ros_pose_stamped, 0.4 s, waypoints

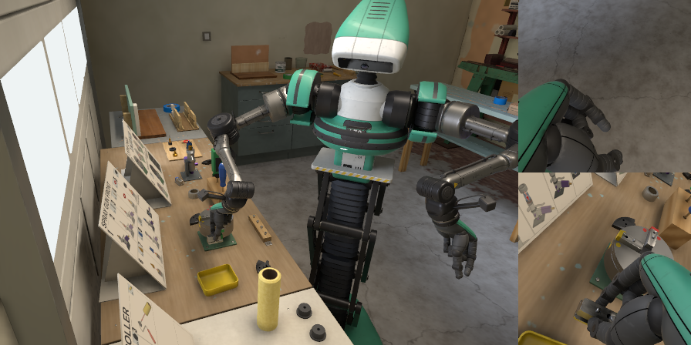R 421 -358 125, 23 -7 -97, -72 -69 -12, 4, tips 17 32 124, 17 58 126, 6 45 63, -10 43 56, -22 42 51. L 461 326 243, 44 17 -88, 77 -57 28, 13, tips 15 -27 124, 15 -66 125, 7 -44 74, -10 -40 66, -22 -39 60. Base. Camera 1266 99 832, -84 -31 -45, -36 93 3
right_pose: {position: {x: 0.4207, y: -0.3580, z: 0.1252}, orientation: {x: -0.911, y: 0.394, z: -0.121, w: 0.013}}
right_gripper: {position: 0.0041}
right_thumb: {thumb_x: 0.0168, thumb_y: 0.0322, thumb_z: 0.1239}
right_index: {index_x: 0.0173, index_y: 0.0579, index_z: 0.1258}
right_middle: {middle_x: 0.0061, middle_y: 0.0448, middle_z: 0.0632}
right_ring: {ring_x: -0.0104, ring_y: 0.0427, ring_z: 0.0559}
right_little: {little_x: -0.0221, little_y: 0.0421, little_z: 0.0506}
left_pose: {position: {x: 0.4609, y: 0.3263, z: 0.2434}, orientation: {x: 0.853, y: 0.462, z: 0.243, w: 0.031}}
left_gripper: {position: 0.0130}
left_thumb: {thumb_x: 0.0153, thumb_y: -0.0270, thumb_z: 0.1245}
left_index: {index_x: 0.0155, index_y: -0.0662, index_z: 0.1250}
left_middle: {middle_x: 0.0065, middle_y: -0.0438, middle_z: 0.0741}
left_ring: {ring_x: -0.0098, ring_y: -0.0403, ring_z: 0.0658}
left_little: {little_x: -0.0217, little_y: -0.0391, little_z: 0.0596}
base: {forward: 0.0000, left: 0.0000, turn_left: 0.000}

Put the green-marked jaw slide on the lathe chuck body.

right_pose: {position: {x: 0.4023, y: -0.3596, z: 0.1212}, orientation: {x: -0.777, y: 0.618, z: -0.120, w: -0.019}}
right_gripper: {position: 0.0000}
right_thumb: {thumb_x: 0.0177, thumb_y: 0.0462, thumb_z: 0.1191}
right_index: {index_x: 0.0189, index_y: 0.0426, index_z: 0.1201}
right_ring: {ring_x: -0.0106, ring_y: 0.0429, ring_z: 0.0558}
right_little: {little_x: -0.0217, little_y: 0.0421, little_z: 0.0504}
left_pose: {position: {x: 0.4608, y: 0.3264, z: 0.2433}, orientation: {x: 0.853, y: 0.462, z: 0.243, w: 0.031}}
left_gripper: {position: 0.0129}
left_thumb: {thumb_x: 0.0155, thumb_y: -0.0272, thumb_z: 0.1245}
left_index: {index_x: 0.0154, index_y: -0.0663, index_z: 0.1250}
left_middle: {middle_x: 0.0064, middle_y: -0.0431, middle_z: 0.0733}
left_ring: {ring_x: -0.0098, ring_y: -0.0405, ring_z: 0.0654}
left_little: {little_x: -0.0216, little_y: -0.0391, little_z: 0.0596}
base: {forward: 0.0001, left: 0.0002, turn_left: 0.000}
